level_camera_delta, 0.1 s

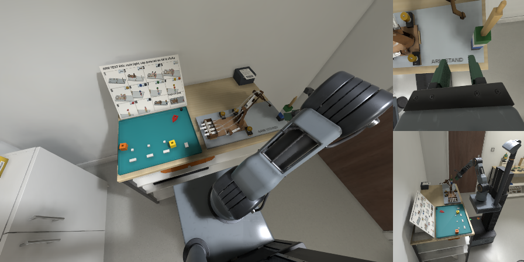R 467 534 462, -21 77 60, 93 -3 36, 40. Base. Camera 682, 0 82 57, 100 0 0

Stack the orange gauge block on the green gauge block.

R440500474494475498497 B500500500
